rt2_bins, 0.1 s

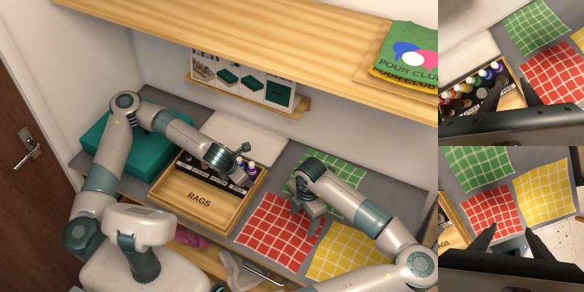R 490 -226 170, 0 0 -100, -51 -86 0, 81. L 578 28 129, 43 -10 -90, -38 -92 -8, 52. Base. Camera -209 -431 1404, 52 37 -77, 51 -86 -7

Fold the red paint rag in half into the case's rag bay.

0 130 127 126 128 128 115 110 125 124 128 132 133 115 151 128 128 128
